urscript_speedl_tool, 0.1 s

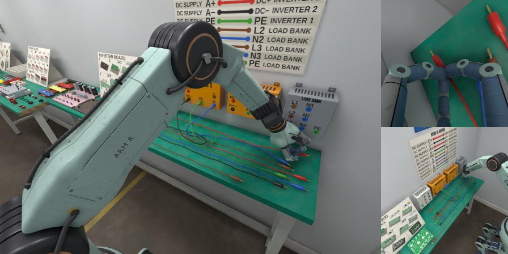R 361 485 478, 61 79 -8, -78 61 9, 1, tips 0 -6 130, 9 3 133, -9 3 133. Camera 519, -4 58 81, 100 6 0

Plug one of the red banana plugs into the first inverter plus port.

speedl(in_tool([0.001, -0.023, -0.122, 0.00, -0.05, -0.07]), a=5)
rq_move(255)
set_thumb([0.000, 0.000, 0.000])
set_index([0.000, 0.000, 0.000])
set_middle([0.000, 0.000, 0.000])
